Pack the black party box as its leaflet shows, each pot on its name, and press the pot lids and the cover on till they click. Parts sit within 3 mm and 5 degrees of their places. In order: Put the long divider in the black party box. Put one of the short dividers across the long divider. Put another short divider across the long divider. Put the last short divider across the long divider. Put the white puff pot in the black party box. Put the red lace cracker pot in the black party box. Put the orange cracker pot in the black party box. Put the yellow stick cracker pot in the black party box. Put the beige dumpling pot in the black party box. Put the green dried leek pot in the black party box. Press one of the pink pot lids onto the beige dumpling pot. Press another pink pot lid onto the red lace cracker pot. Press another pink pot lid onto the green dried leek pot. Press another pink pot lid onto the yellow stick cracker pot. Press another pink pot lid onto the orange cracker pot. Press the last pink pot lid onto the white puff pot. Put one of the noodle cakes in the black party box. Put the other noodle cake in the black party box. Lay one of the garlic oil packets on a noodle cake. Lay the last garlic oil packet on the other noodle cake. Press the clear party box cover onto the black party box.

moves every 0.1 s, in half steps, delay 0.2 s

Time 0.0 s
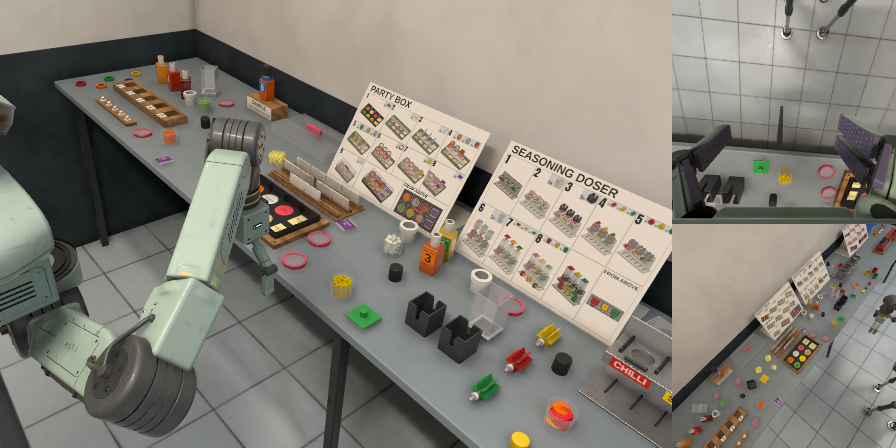C533 R469647441500600500427500569120e452626361

hold
R500496500
R500482500e500482500
R500466500e500464500
R500450500e500452500
R500446500e500452502
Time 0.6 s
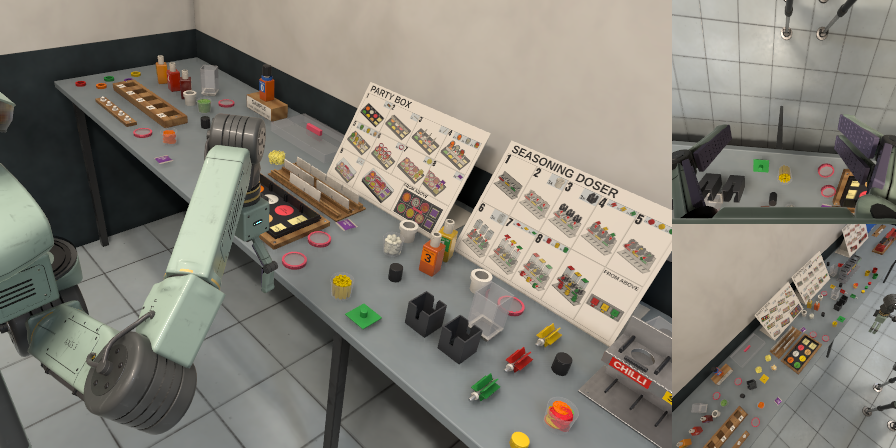C533 R469644441500600500427500569120e452624361

R500450500e500454502
R500456500e500456500
R500460500e500458500
R500458500e500458500
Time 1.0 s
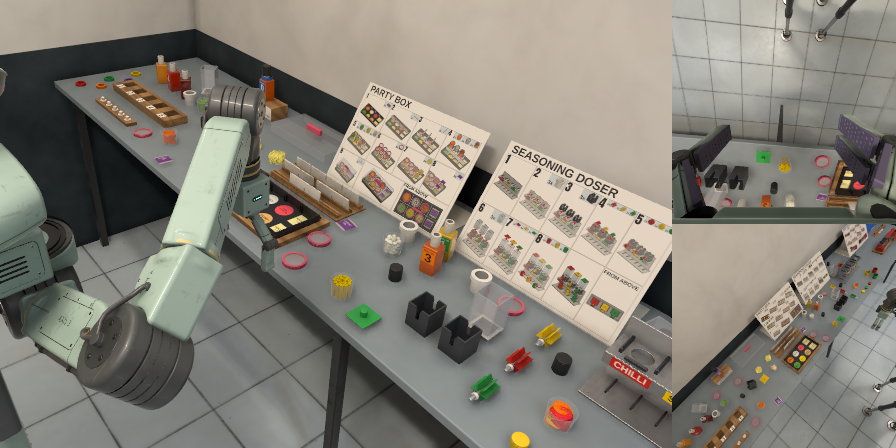C533 R469634441500600500427500569120e452614362

R500464500e500462498
R500476500e500470496
hold
hold
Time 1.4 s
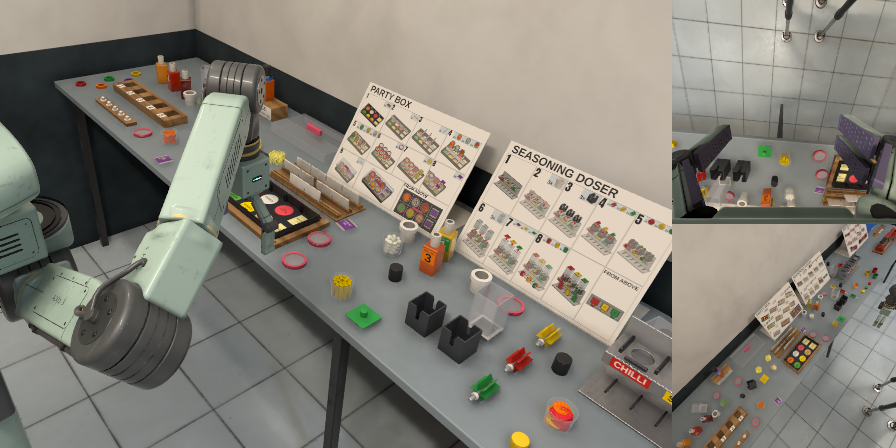C533 R469626441500600500427500569120e452606362

hold
hold
hold
R494506522500504500460e495478508
R486514545500510500460e498464520
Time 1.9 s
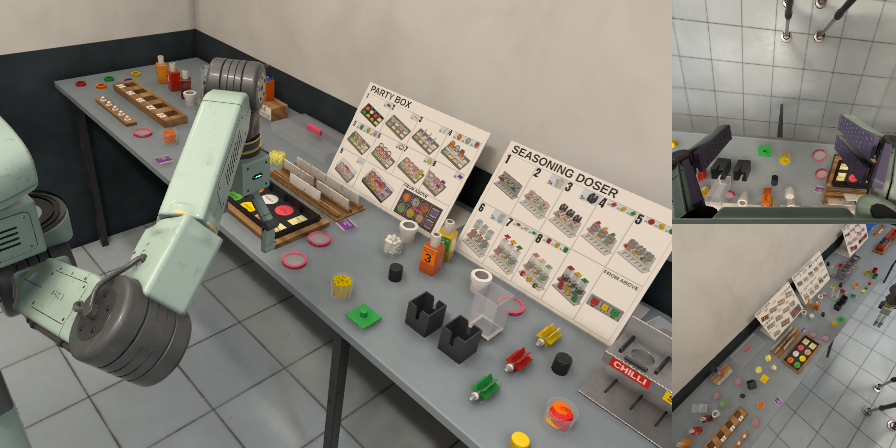C533 R469625441500600500427500569120e452604361

R480522568500518500460e521472540
R476526584500522500460e545488558
R473528598500528500460e555490575
R469530604502532500460e551486583
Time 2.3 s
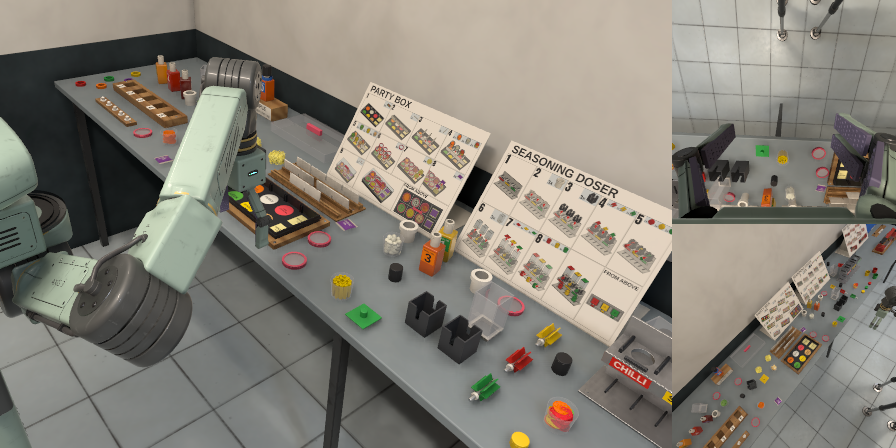C533 R466628449500600500432500574110e453599366

R469532602502534500460e550496587
R469532604502536500460e542488592
R471530602502538500460e538494594
R471528602502538498460e537502600
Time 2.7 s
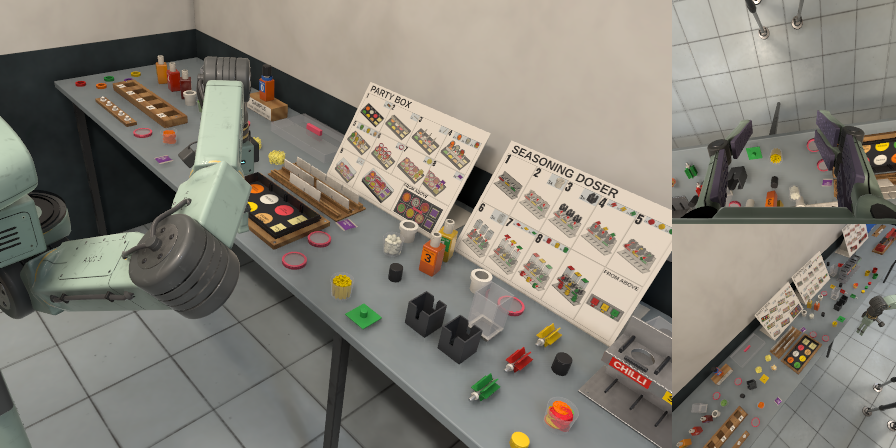C533 R460634469500600499450501587074e464596383

R473528598502538500464e541520602
R473530596502538500500e531516599
R474528592502538500500e525522597
R472528592502538498500e515516596
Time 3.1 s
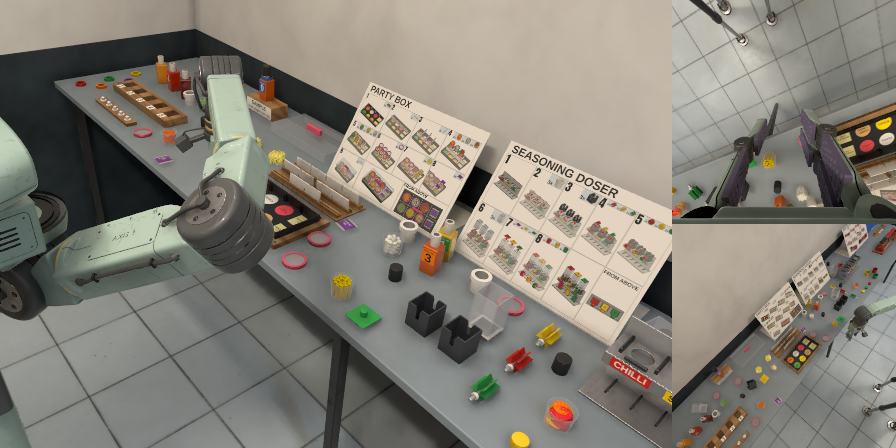C533 R454641490500600499475501597038e472596404

R474528592502538500500e506508593
R474528592502538500500e504518595
R473528594502540500500e499522596
R473530596502540498500
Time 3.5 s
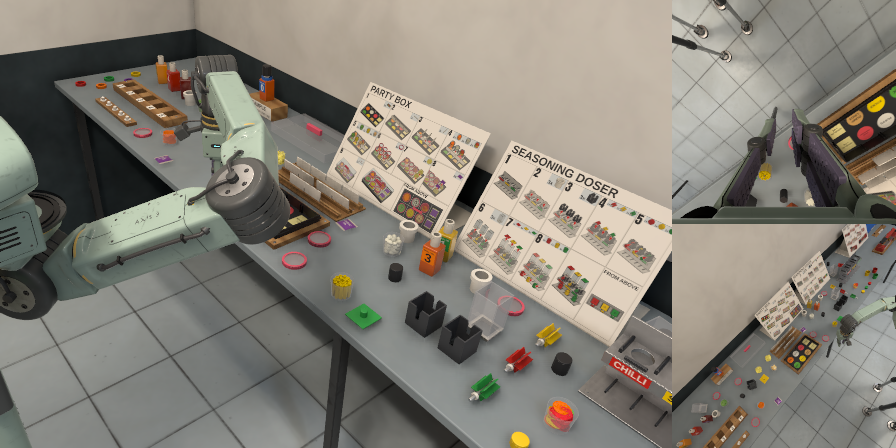C533 R449647509500600499502501600020e475599424

R473530596502538498500
R471530600502538500500
R471530602502538500500
R471530602502536500500
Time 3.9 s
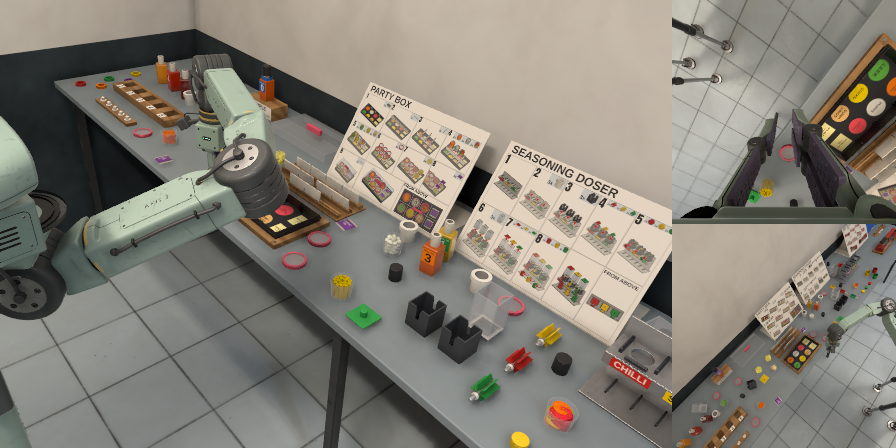C533 R443653529500600499529501596020e473601444

R471532604502534498500
R471532604502534498500
R473530598502530500500
R476526586502524500500
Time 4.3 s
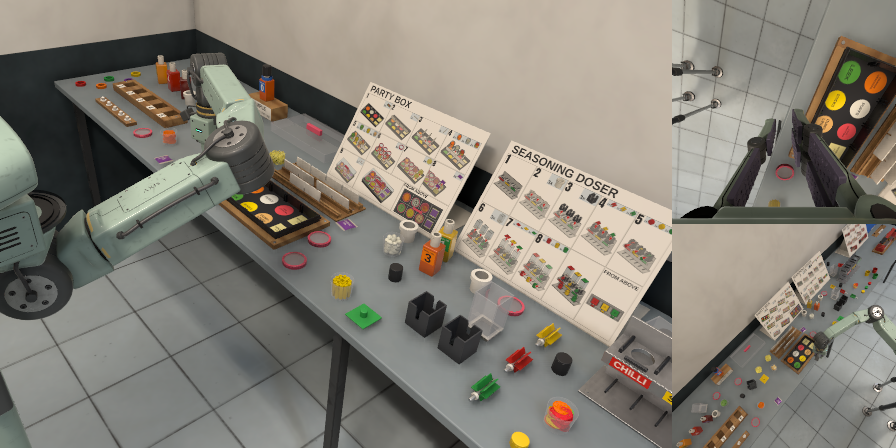C533 R437659550500600499553501585020e465603465

R482522569502516498500
R488516547502510498500
R494508526
R499502510502502500500
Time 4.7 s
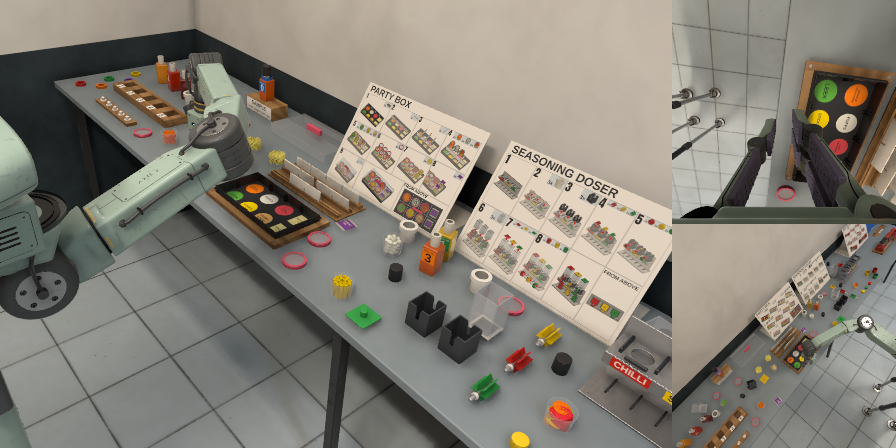C533 R432664567500600499567501574020e455608481

hold
hold
hold
B506499499
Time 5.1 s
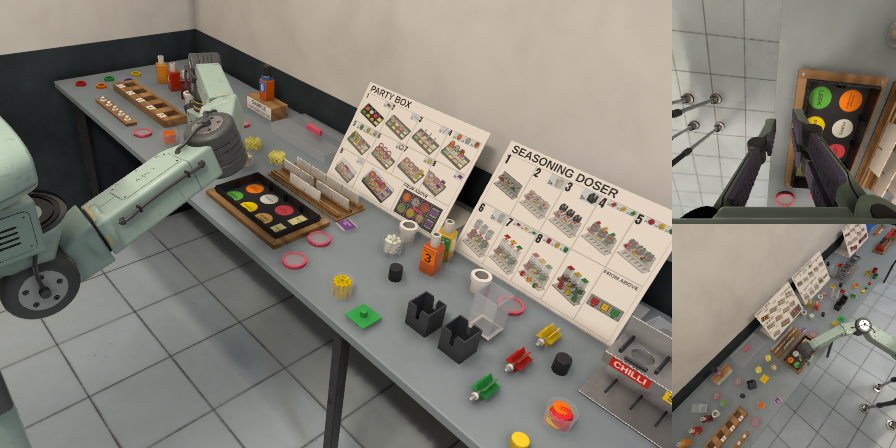C533 R431665571500600499569500573020e453609483

B517498497
B530497494
B542496492
B552495491
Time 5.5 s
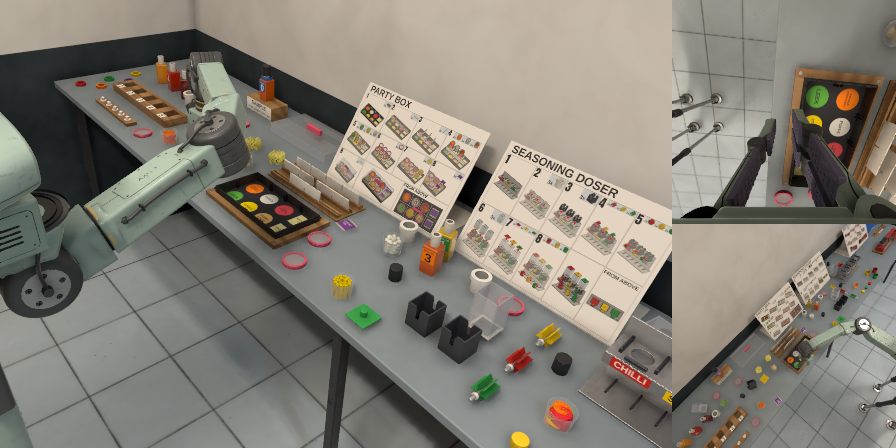C533 R433665572500600500569500572020e455609485

B559495490
B565494488
B566493488
B568493488
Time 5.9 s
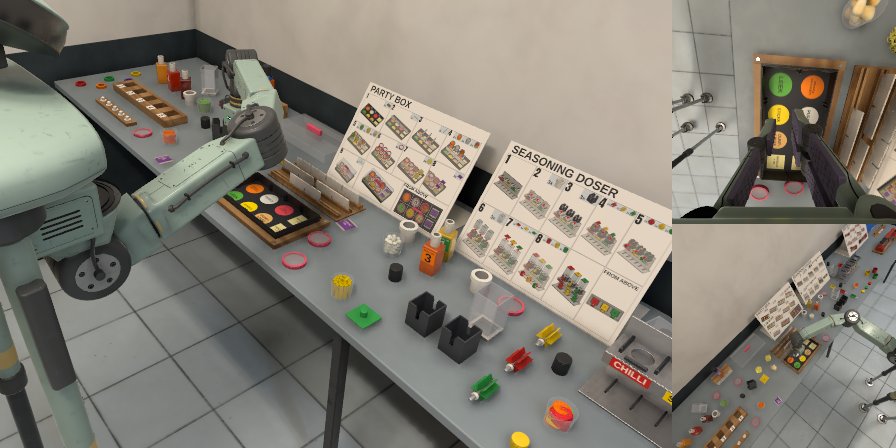C533 R454665583500600500571500571020e473609495

B563494488
B560494489
B552495490
R498498498 B544495492
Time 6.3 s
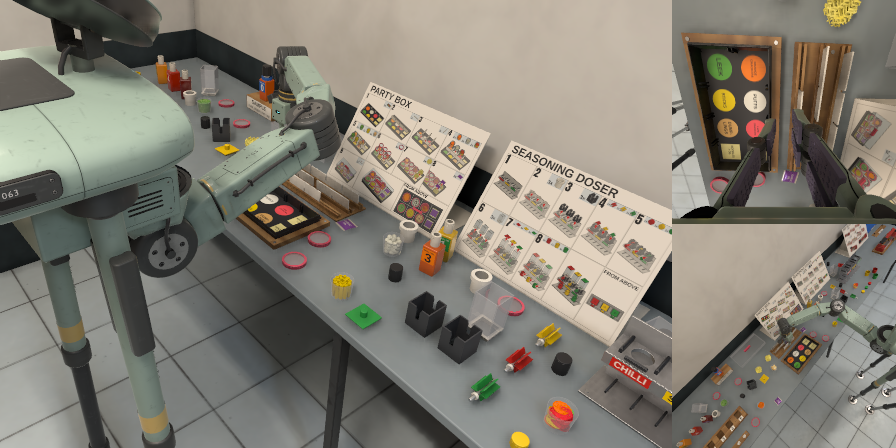C533 R482665598500600500573500568020e499609509

B533497494
B520498497
hold
hold
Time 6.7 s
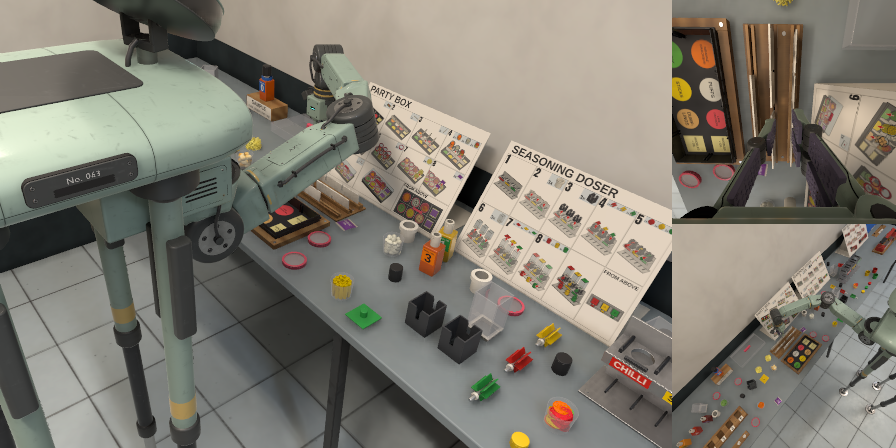C533 R502666607500600499575501566020e516609518

hold
hold
hold
hold
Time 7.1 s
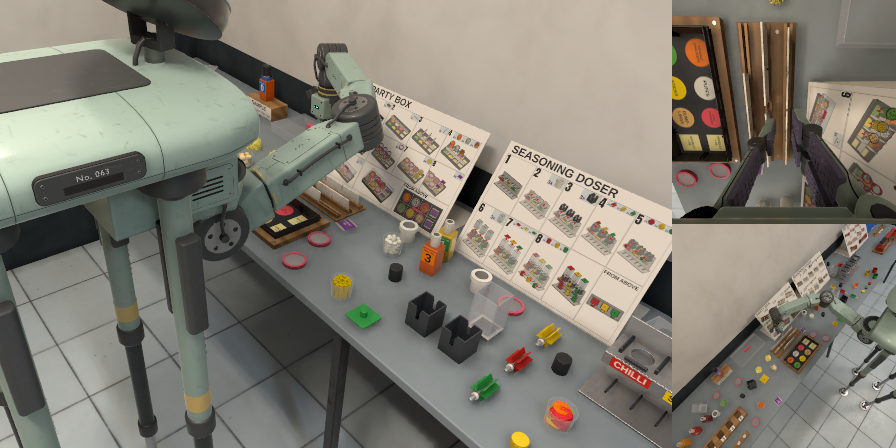C533 R503665608500600500575500566020e518609519

hold
hold
R502522500
R504544500
R508566499
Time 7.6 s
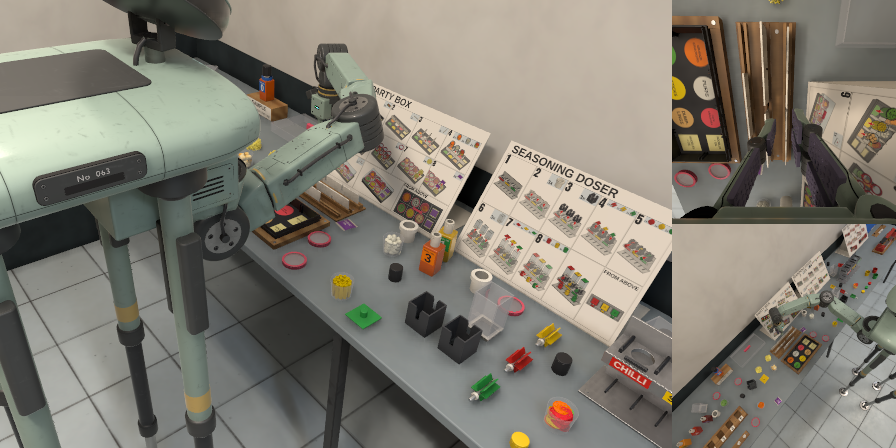C533 R504665608500600500575500566020e518609519

R508572501
R506570501
R502558500
R500544500
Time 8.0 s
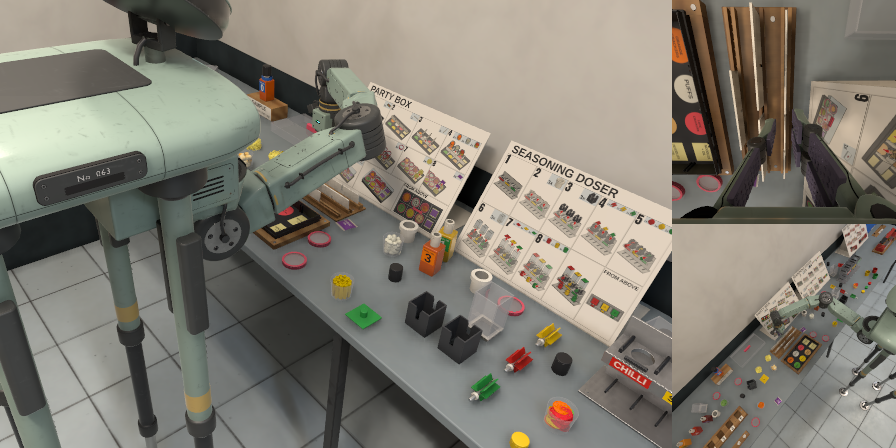C533 R505677608500600499575500566020e520615519

R500528500
R500514500
hold
hold
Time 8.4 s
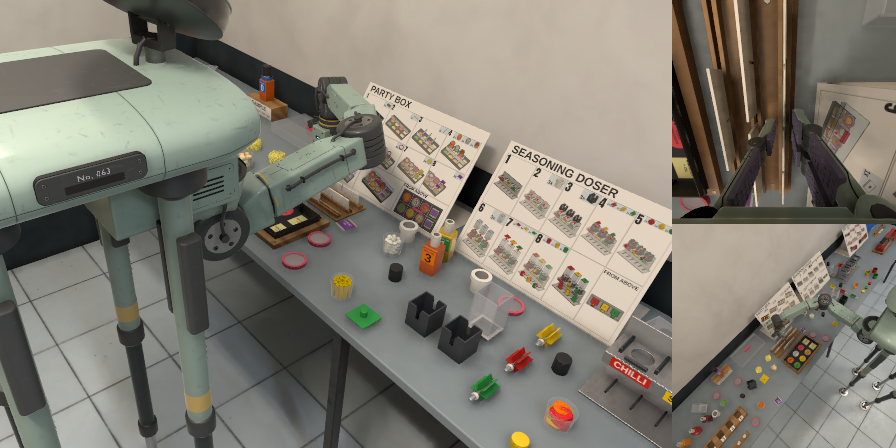C533 R505687608500600499575501566020e521619519

R500500500
R500500500500500500480
hold
hold
hold
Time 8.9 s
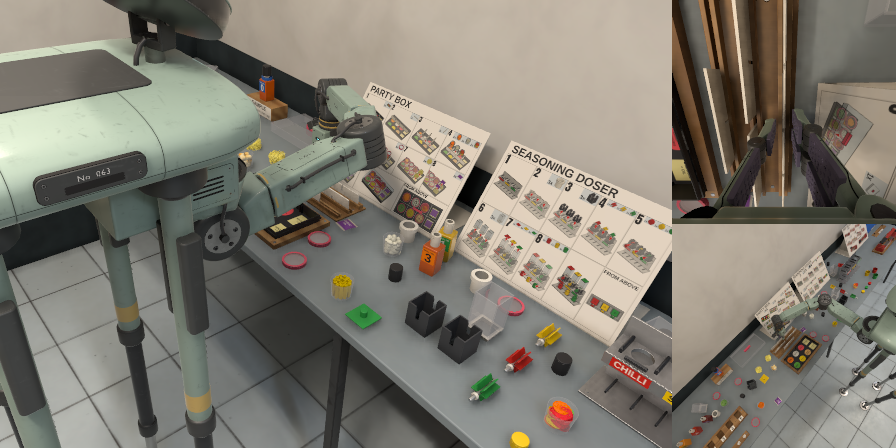C533 R505688608500600500575500566020e521620519

hold
hold
hold
hold
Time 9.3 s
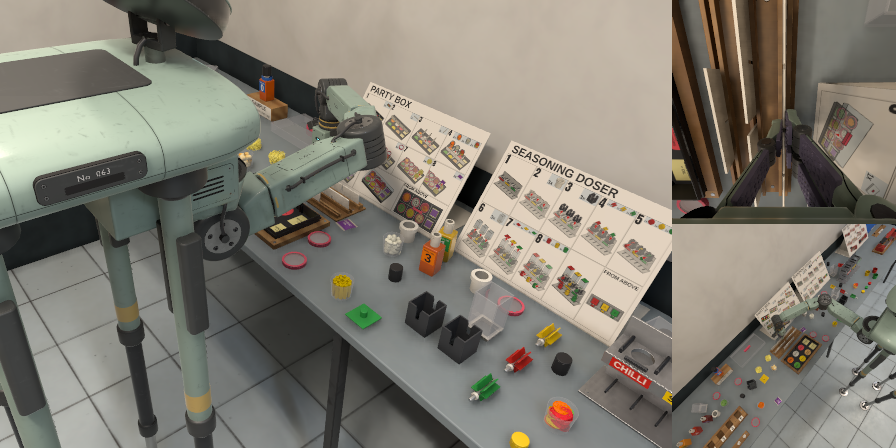C533 R505688608500600500575500566002e521620519

hold
hold
R500480500
R500456500
R496430498
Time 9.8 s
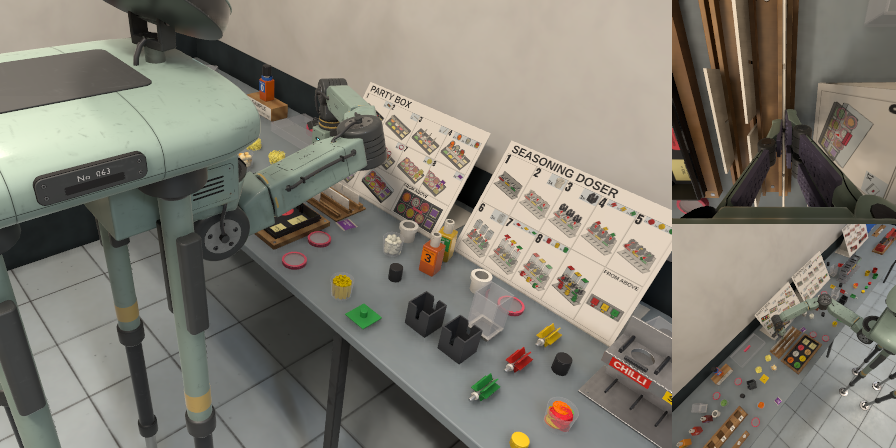C533 R505688608500600500575500566002e521620519

R491420491
R468430473
R442452451
R427474437
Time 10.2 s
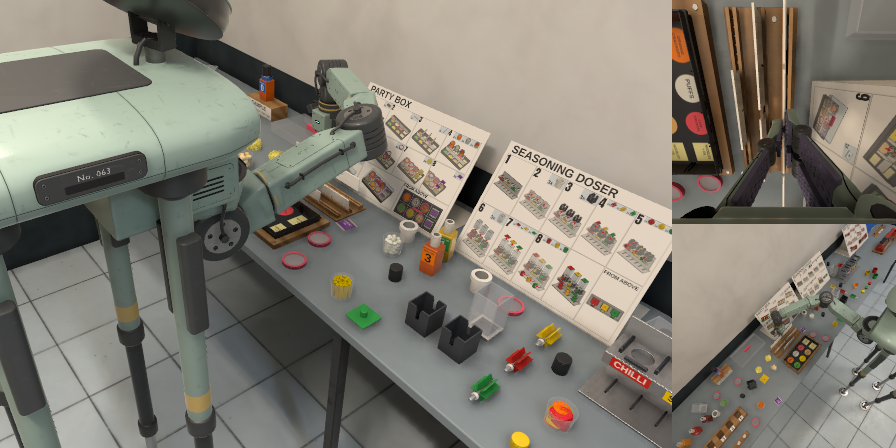C533 R504673606500600500575500566002e520613518

R422488431
R418498428e517492469
R420500431e518508478
R422506433e514508483
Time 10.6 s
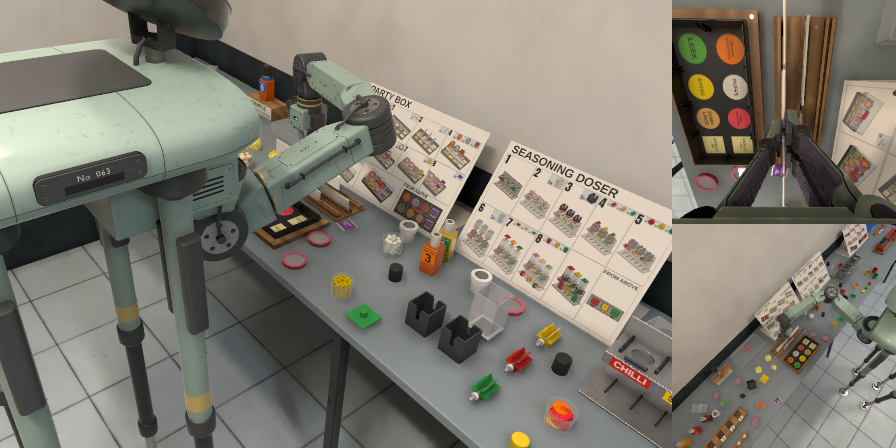C533 R489668593501600500575499566002e523606510

R424514433
R429528439
R442538451
R463540469
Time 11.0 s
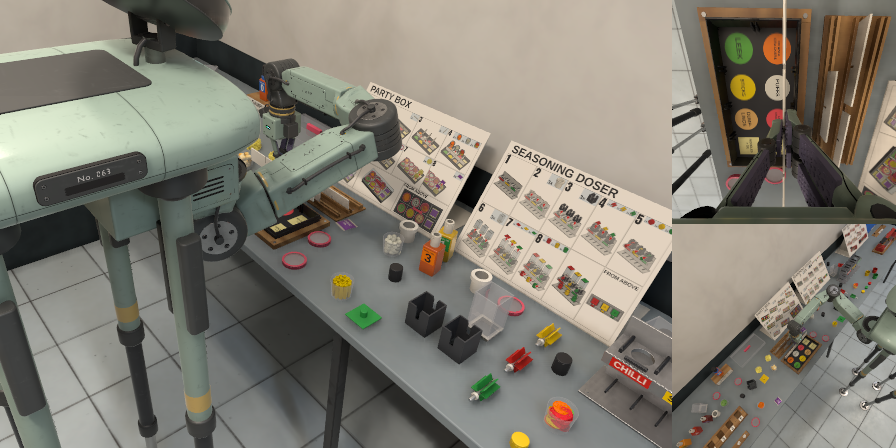C533 R473670579501600500575500566002e526606506

R480536482
R493524493
R496514498
R498508500
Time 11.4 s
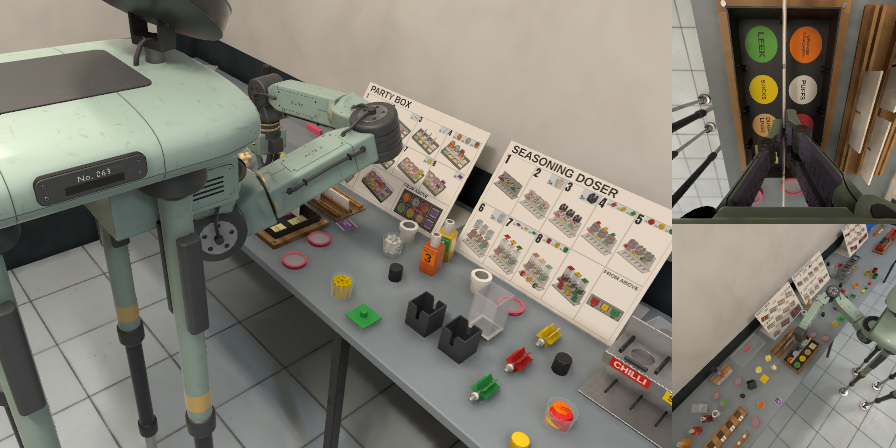C533 R466678573500600499575500566002e526608506

hold
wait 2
R500502500
R500506500
R500510500
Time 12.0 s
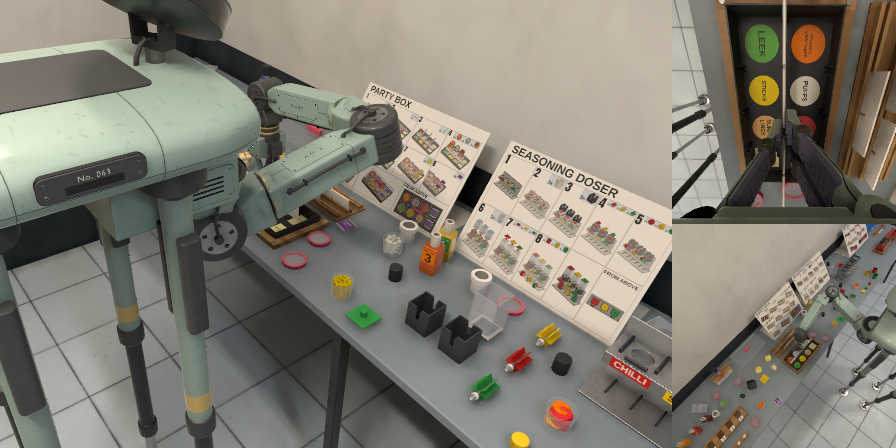C533 R466679573500600500575500566002e526609507

R500510500
R500510500
R500510500
R502512500
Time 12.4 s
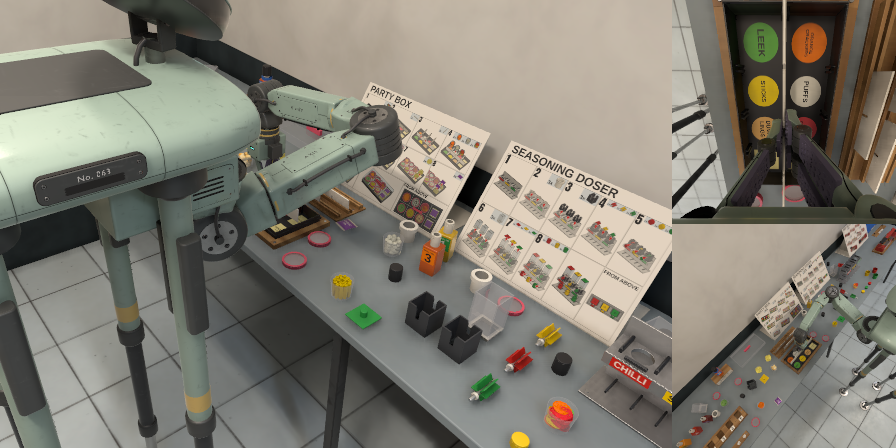C533 R466681573500600499575500566002e526610507

R502512500
R500512500
R500510500
R500510500
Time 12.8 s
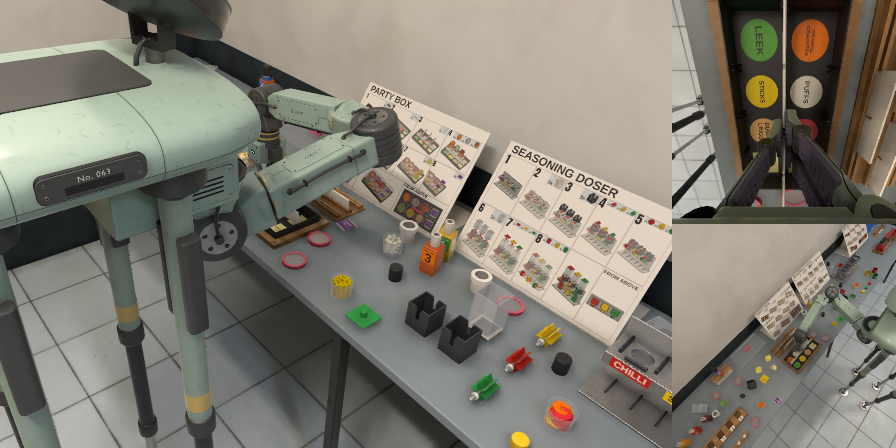C533 R466683573500600499575500566002e527611507

R500510500
R500512500
R500512500
R500510500
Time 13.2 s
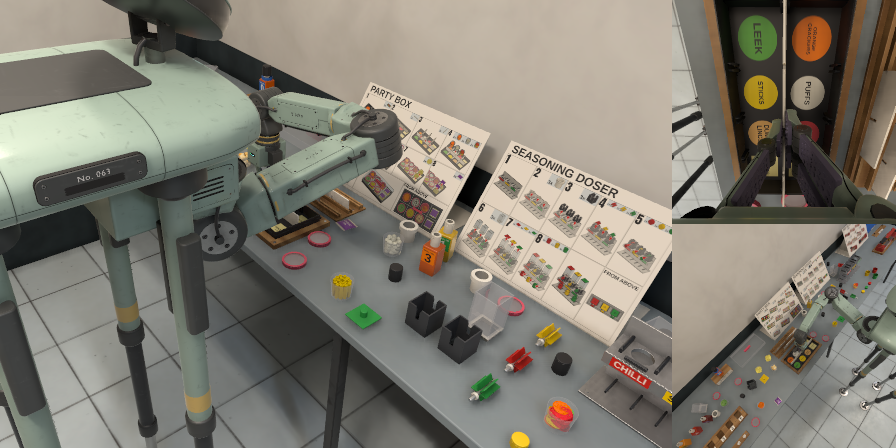C533 R466685573500600499575500566002e527612508

R500510500
R500508500
hold
R500502500
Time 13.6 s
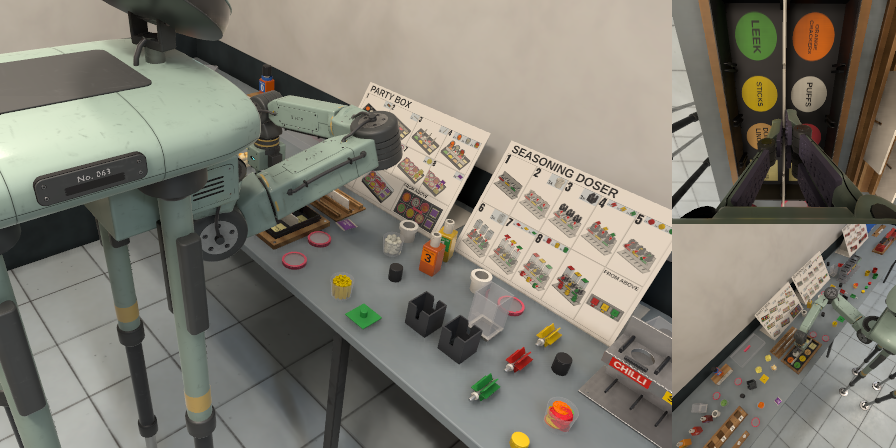C533 R466688573500600500575500566002e527613508

hold
hold
R500502500502500500510
R500500500502500500508
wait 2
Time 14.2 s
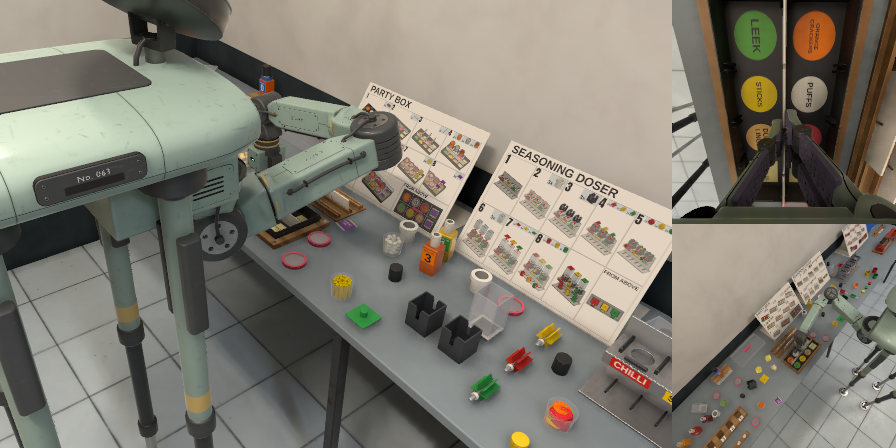C533 R466688573500600500575500566005e527613508

hold
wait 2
R500478500
R502456502
R514440519
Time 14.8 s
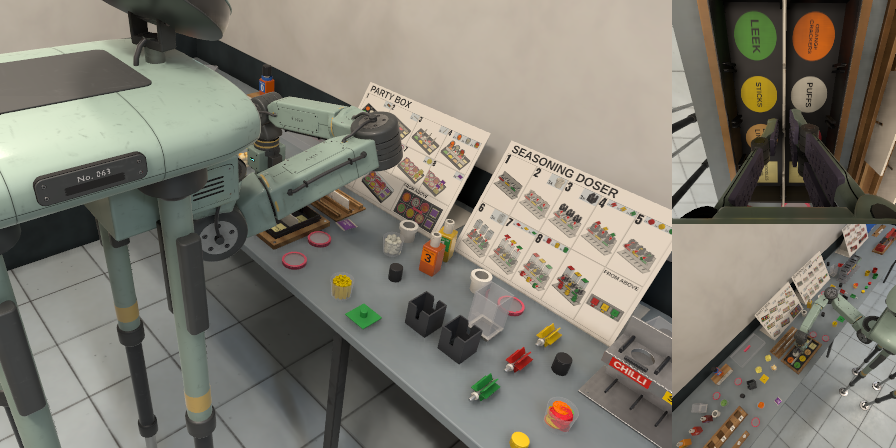C533 R466688573500600500575500566014e527613508

R530442541498502500506
R546460564
R557482579
R561498582
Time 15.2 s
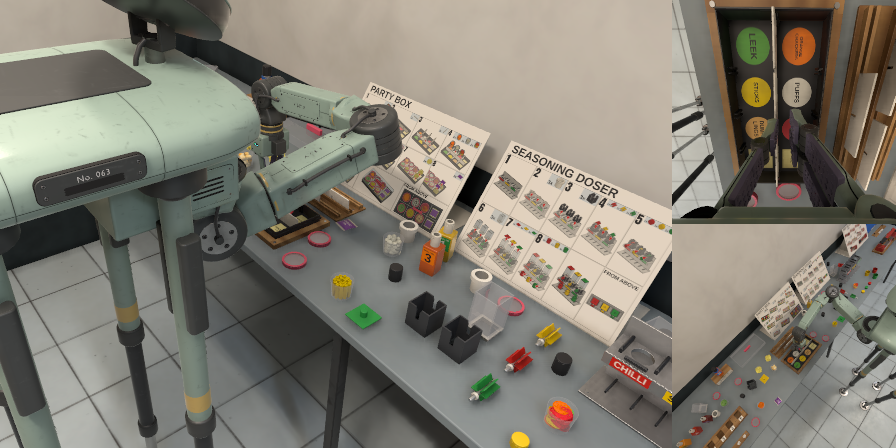C533 R469677577500600500575500566014e526609507

R555502575
R545502560
R530504541
R518502524
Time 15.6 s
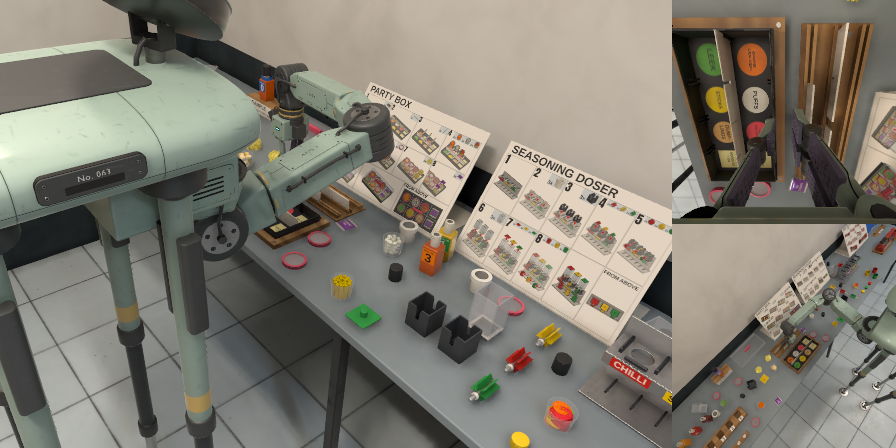C533 R481675594499600499575501566020e523611514

R511500515
hold
hold
hold
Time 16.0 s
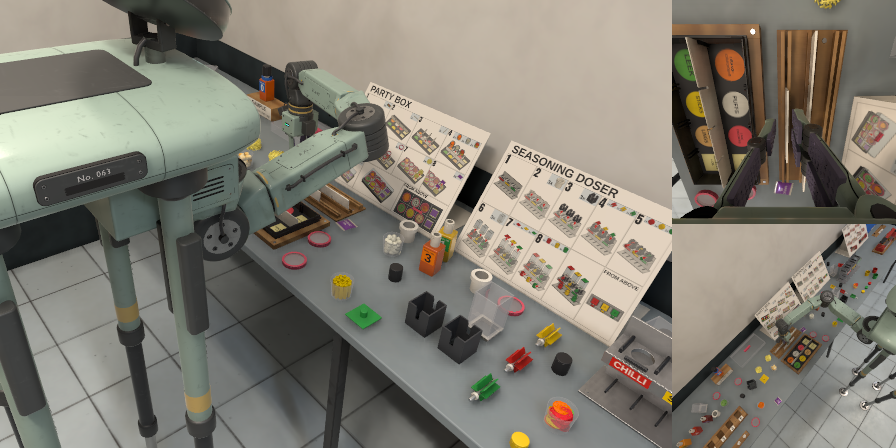C533 R485675600500600499576501566020e521613517

R500518502
R500538502
R500550500
R500548500
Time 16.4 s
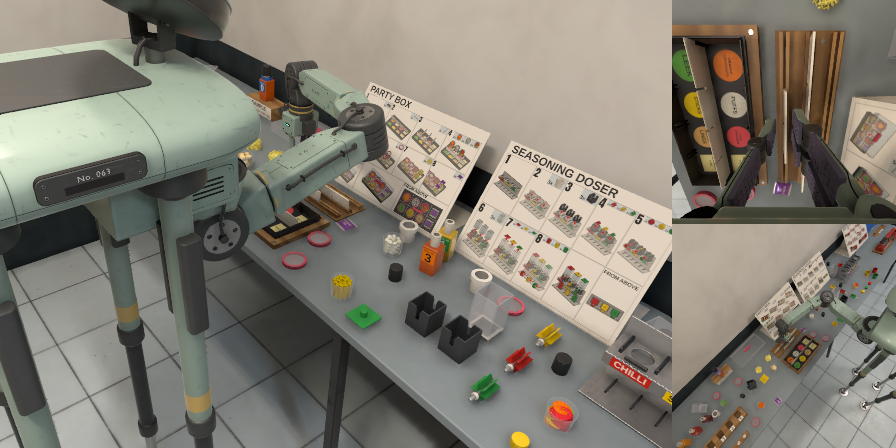C533 R485676600500600500576500566020e521613517

R500538500
R500528500
R500516500
hold
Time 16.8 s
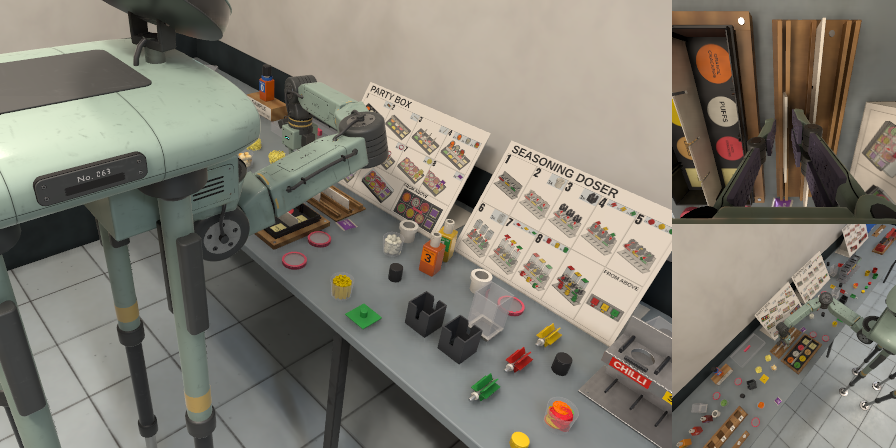C533 R485686600500600500575500566020e521618518

hold
hold
R500498500500500500480
hold
R500500500
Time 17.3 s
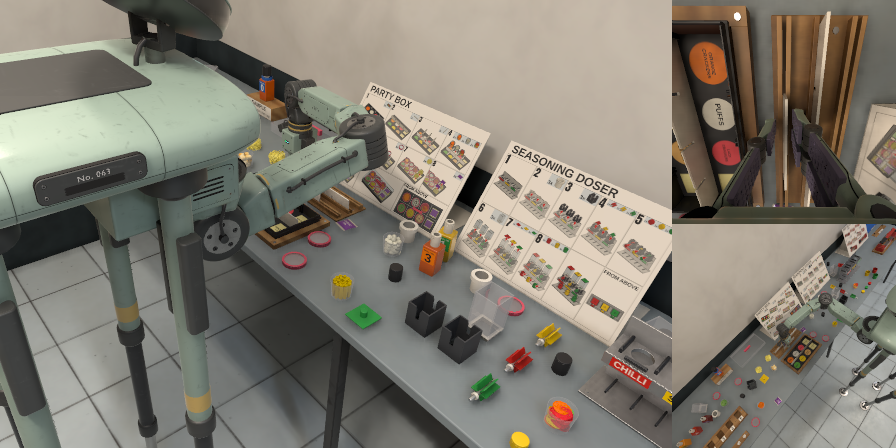C533 R485688600500600500575500566020e522619518

hold
hold
hold
hold
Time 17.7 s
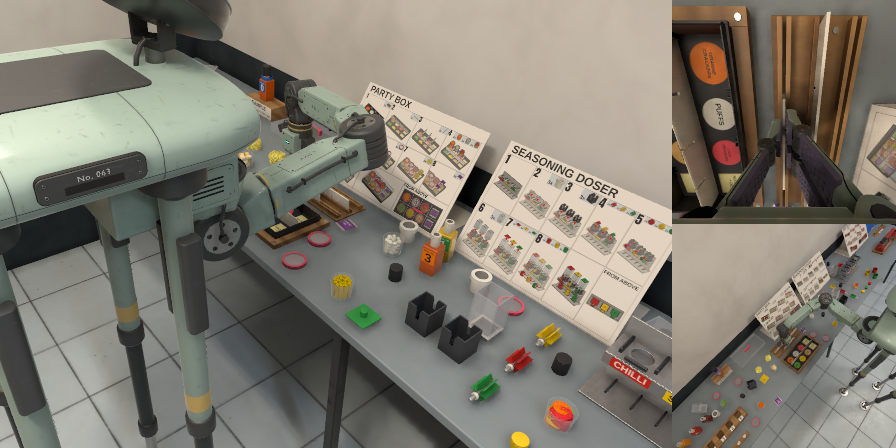C533 R485688600500600500575500566002e522619518

hold
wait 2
R500478500
R500452500
R496428498502498500500
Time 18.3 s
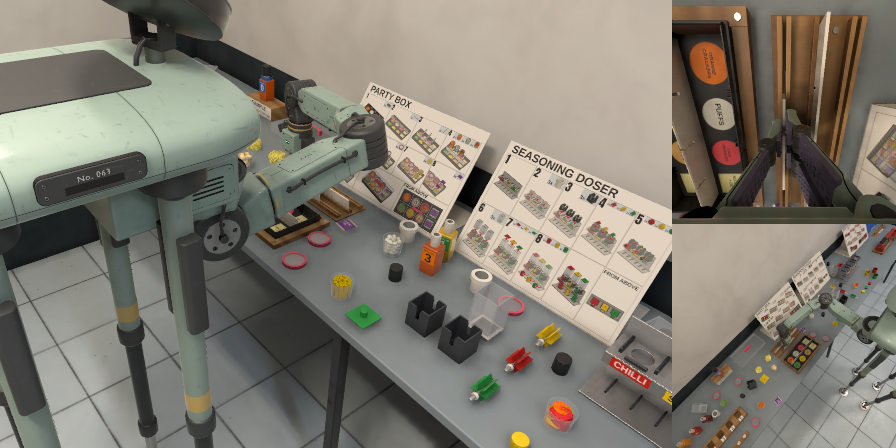C533 R485688600500600500575500566002e522619518

R490422495500492500500
R479436490500480500500
R469460485500470500500
R466480481500464500500
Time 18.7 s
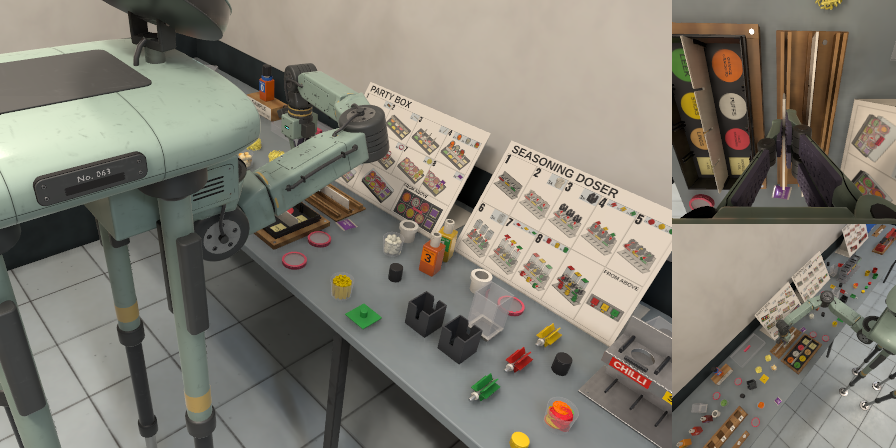C533 R485675600500600501574500567002e521613516

R465488483498464500500
R465494483498462500500
R465496483500462500500
R469498483500462500500
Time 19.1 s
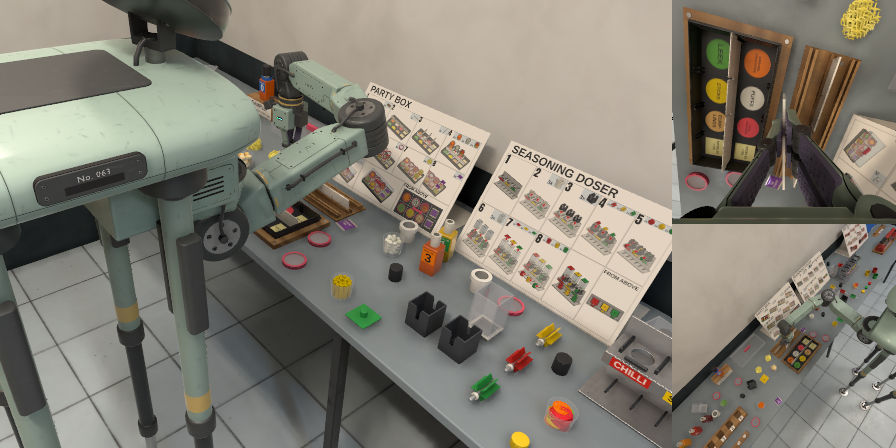C533 R478669596500600501556499583002e520610516

R471498485500464500500
R469498485500462500500
R471498485500464500500
R471500485498462502500
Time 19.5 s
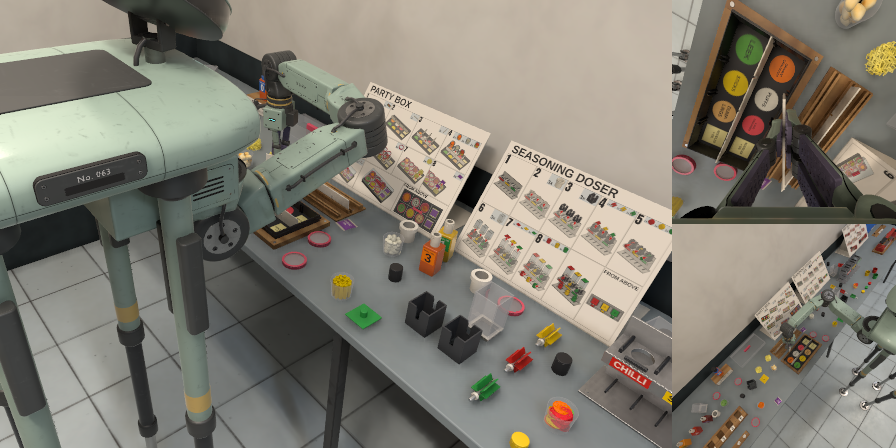C533 R471668593500600501531499595002e520610516

R473500488498464502500
R471500485500462500500
R471500485500462500500
R471502485500462500500
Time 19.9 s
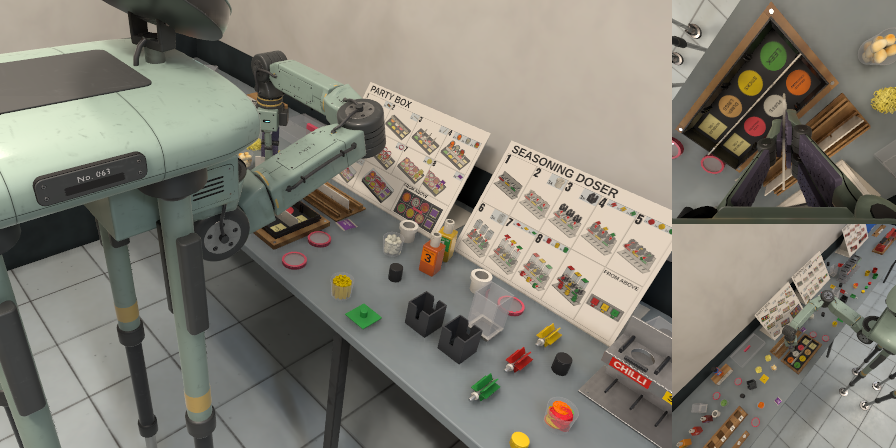C533 R465668590500600500505500600002e520611518

R471504485500464500500
R469504485500464500500
R469506485500464500500
R471510483500462500500
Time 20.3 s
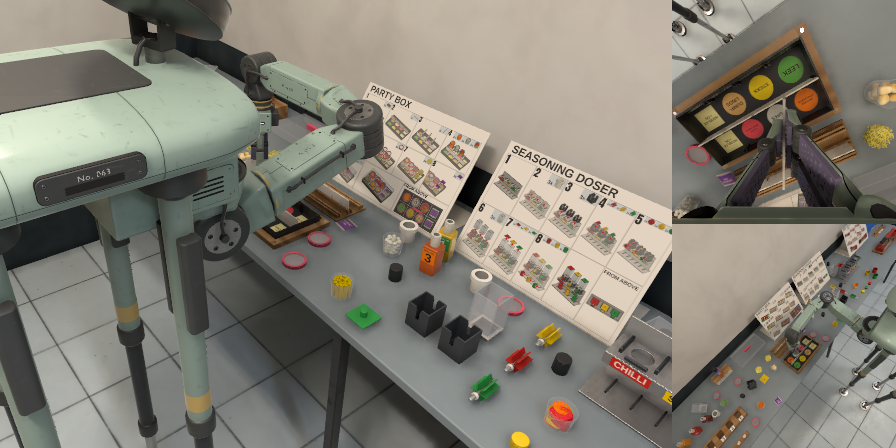C533 R459668587500600501477499597002e519612519

R469514483500462500500
R471520485498464500500
R475524488498468500500
R485526493500476500500
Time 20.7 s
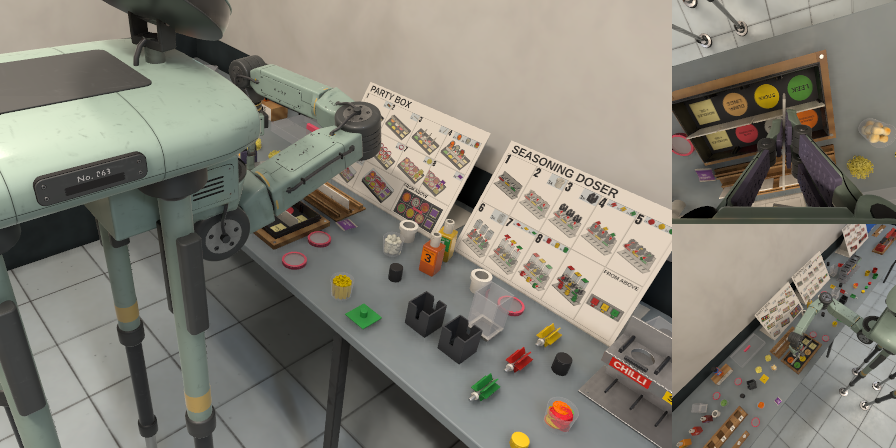C533 R453670583500600501452499588002e518614520

R492522495500482502500
R496516498500488502500
R498510500500494500500
hold
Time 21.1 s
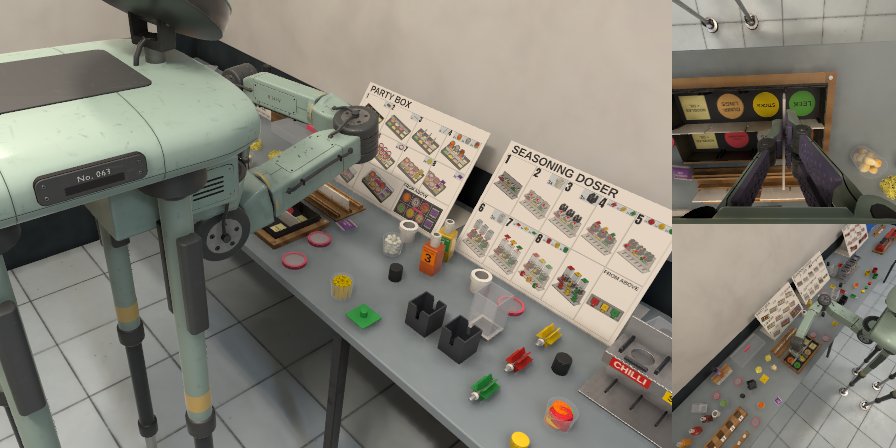C533 R449675582500600500437500577002e518617522

hold
hold
R500502500
R500506500
R500510500500498500500
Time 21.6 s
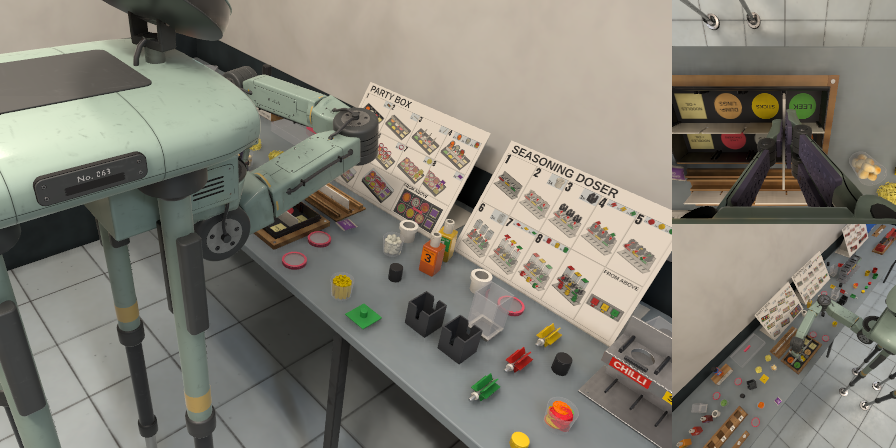C533 R449677581500600500434500576002e517618523

R500512500
R500512500
R500512500
R500510500
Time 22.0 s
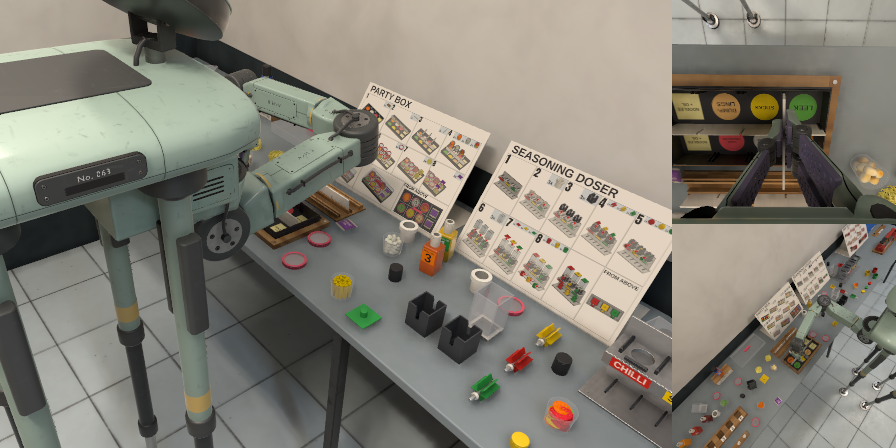C533 R449679581500600500434500575002e518619523

R500510500
R500510500
R500512500
R500512500
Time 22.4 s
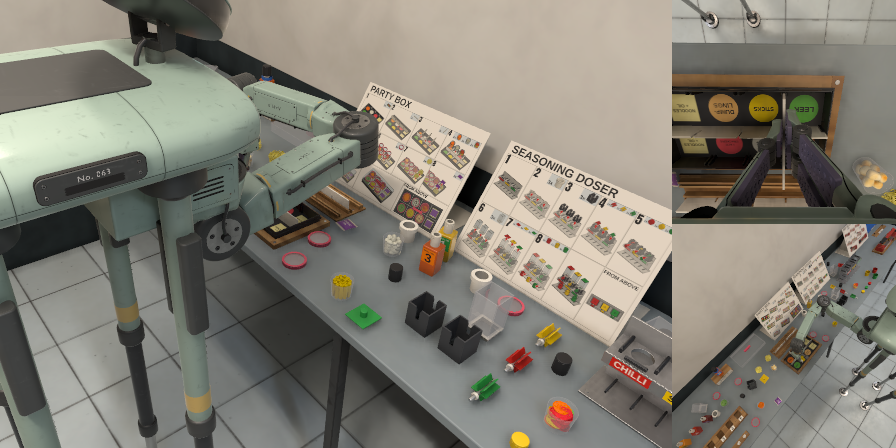C533 R449681582500600500434500575002e518620523

R500512500
R500510500
R500510500
R500512500
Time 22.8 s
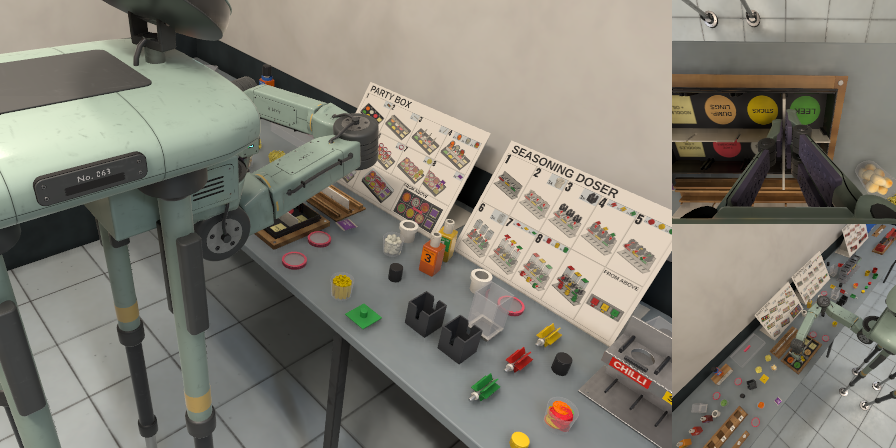C533 R449683582500600500434500575002e518621523

R500512500
R500512500
R500510500
R500510500
